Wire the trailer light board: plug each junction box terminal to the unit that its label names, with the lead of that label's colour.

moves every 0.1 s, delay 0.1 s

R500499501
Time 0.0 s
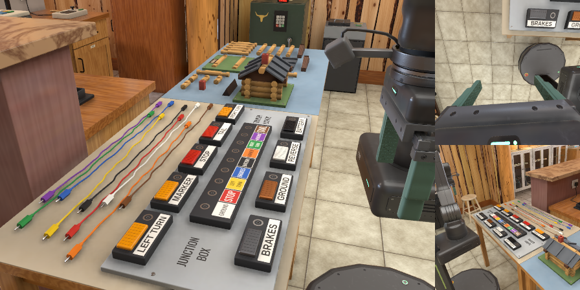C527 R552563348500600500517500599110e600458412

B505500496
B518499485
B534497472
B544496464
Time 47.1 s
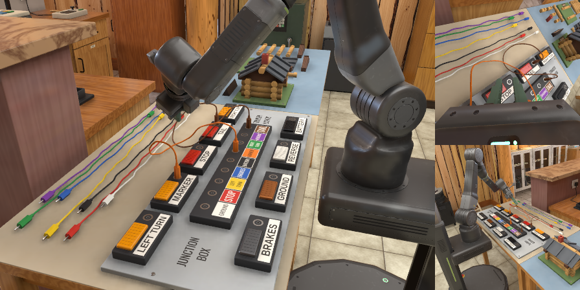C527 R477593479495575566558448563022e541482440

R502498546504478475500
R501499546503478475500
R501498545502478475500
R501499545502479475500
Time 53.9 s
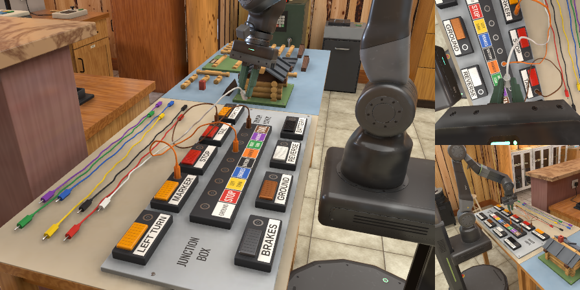C527 R518587487477595479413490548014e584469454

R523514444479501506500
R521520447482501505500
R518528452486501504500
R515534460490500502500
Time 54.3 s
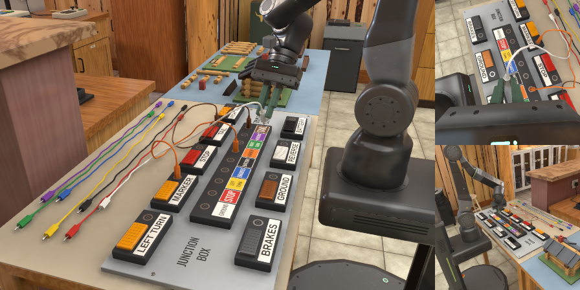C527 R529594460467581451415497553014e585469454

R511537472495500501500
R507536482
R504530490
R502523496
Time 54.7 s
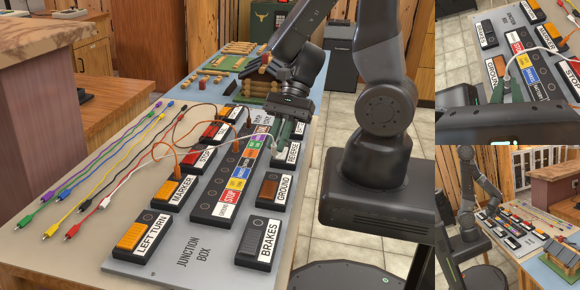C527 R533610449466577446415500553014e564473466

R501516499
R501511500
R501508500
R500507500
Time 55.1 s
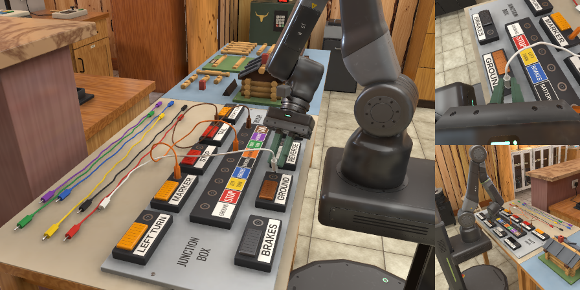C527 R533616449466577446415500553014e555477472

hold
R500503500
hold
hold
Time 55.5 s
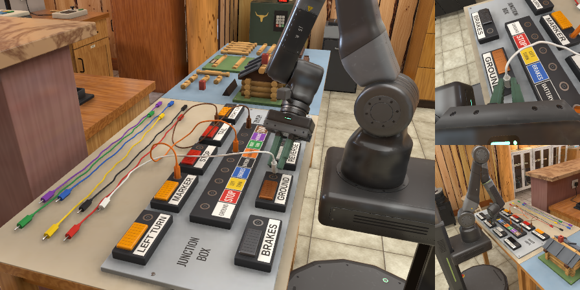C527 R533617449466576445415500553014e554478473

hold
R500499500
R500496500
R499496498
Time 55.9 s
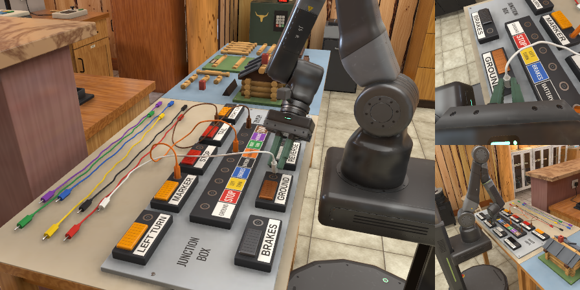C527 R533617449466577446415500553014e556477471

R499499497
R499503498
R500505499
R500504500
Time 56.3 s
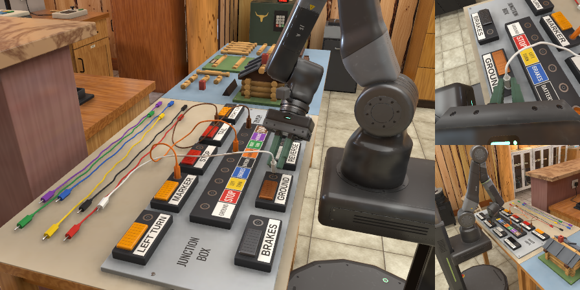C527 R533617448466577446415500553014e554478472

hold
hold
hold
hold
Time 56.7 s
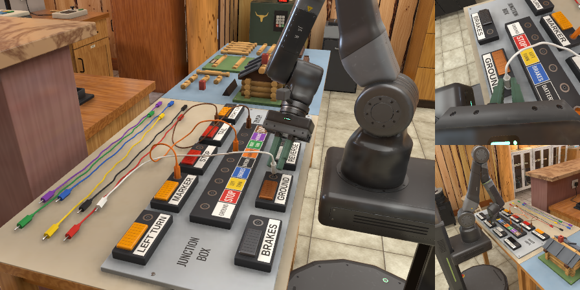C527 R533617448466577445415500553014e554478472

R500499500
R500496500
R499496498
R499499497
R499503499
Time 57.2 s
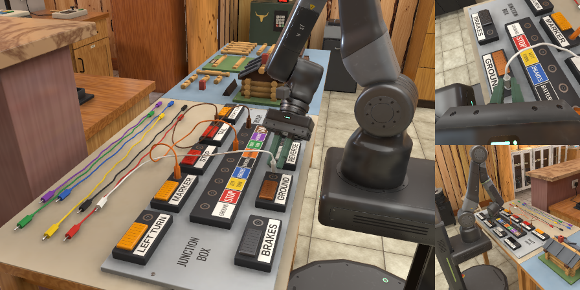C527 R532616448466577446415500553014e556477470

R500505500
R500504500
hold
hold
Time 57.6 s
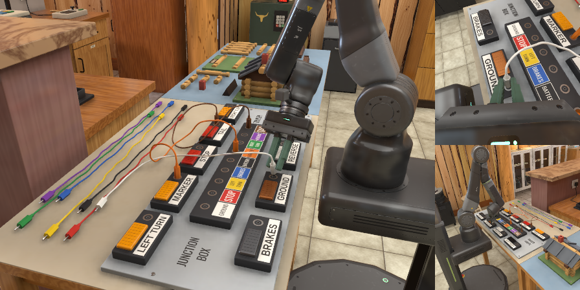C527 R532617447466577446415500553014e554478472

R500499500
R501496500
R503496503
R504499506
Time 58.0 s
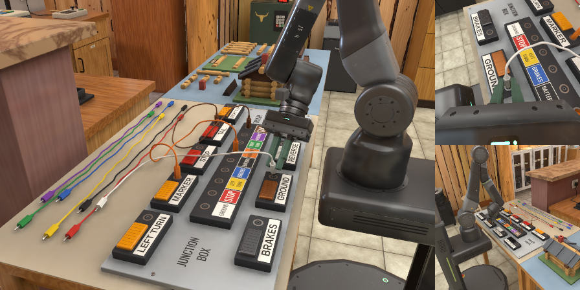C527 R532616448466577446415500553014e556477471

R503503505
R501506501
hold
hold
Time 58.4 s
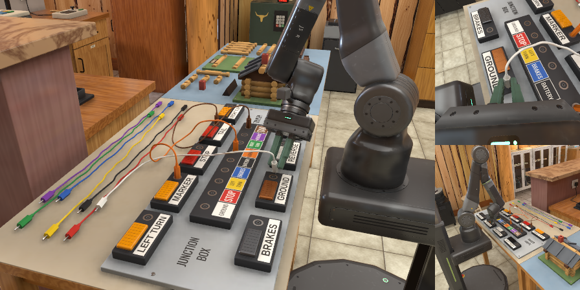C527 R533617449466577446415500553014e554478473

hold
R500499500
R500496500
R501496497
R501498496
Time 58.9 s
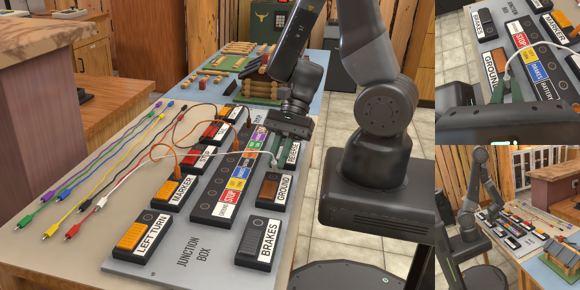C527 R533616449466577446415500553014e556477472

R500503497
R500506499
hold
R500502500500500500500
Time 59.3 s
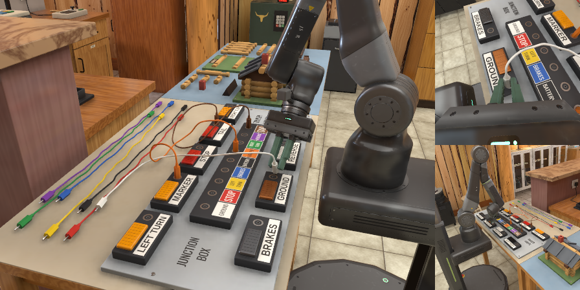C527 R533617448466577446415500553014e554478473

hold
hold
R501506500
R501511499
R501514499
